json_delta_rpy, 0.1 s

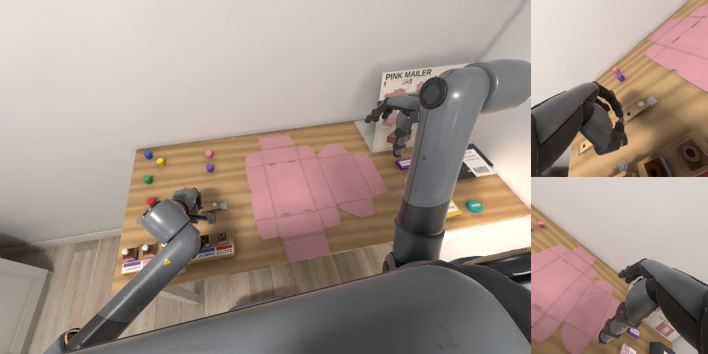R 436 -382 320, 0 0 -100, 100 0 0, 96, tips 17 -13 122, 29 106 123, 6 107 125, -18 107 121. L 446 130 88, 1 0 -100, -100 3 -1, 2, tips 17 -32 108, 25 -56 109, 6 -44 64, -13 -41 57. Base. Camera 120 -15 712, 54 -12 -83, -21 -98 0

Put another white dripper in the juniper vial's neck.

{"left": {"position": {"x": -20.5, "y": -1.3, "z": 0.3}, "grip": 0.01, "index": {"index_x": 0.0, "index_y": 1.0, "index_z": -0.4}, "middle": {"middle_x": 0.0, "middle_y": -1.0, "middle_z": -0.3}}}
